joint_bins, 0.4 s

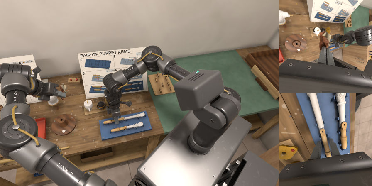R joints 87 8 -112 83 -63 11 108, 494 -57 38, -17 11 -98, -83 53 21, 28. L joints 106 17 -107 53 -69 51 85, 651 124 310, -12 -57 -81, -75 -48 45, 2. Torso joints 739. Base. Camera 49 292 1047, 38 -47 -80, -73 -68 5

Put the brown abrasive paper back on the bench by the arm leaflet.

133 130 131 133 124 130 131 64 133 124 119 133 131 128 112 0 128 128 128 128
